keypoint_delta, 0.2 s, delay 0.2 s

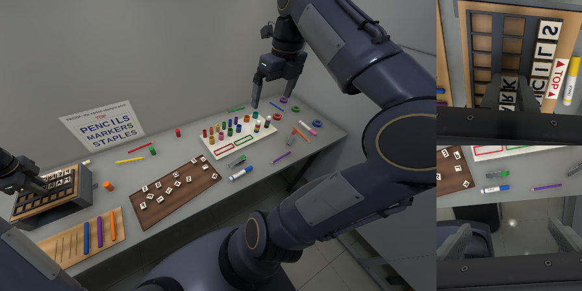R 157 270 413, 0 100 0, 89 0 46, 110. L -625 538 260, 0 100 0, -46 -1 89, 23. Base. Camera 647, 0 76 65, 100 0 0

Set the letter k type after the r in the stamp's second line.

L500501500493500513507500486 B500500500
